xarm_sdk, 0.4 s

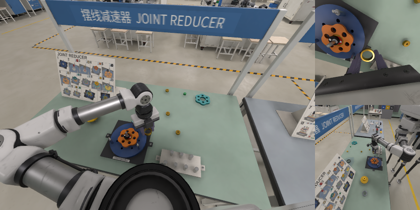R 542 -8 902, -9 -3 -100, 32 -95 0, 38. Base. Head -9 49. Camera 247 -11 1419, 65 -10 -75, -15 -99 0
arm.set_servo_cartesian([541.8, -7.7, 902.5, 179.9, 5.3, 18.7])
arm.set_gripper_position(295)
base.move(0.0, 0.0, 0.0)
head.move(-8.5, 48.7)

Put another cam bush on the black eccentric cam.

arm.set_servo_cartesian([558.6, 82.0, 913.4, 180.4, 7.0, 6.9])
arm.set_gripper_position(0)
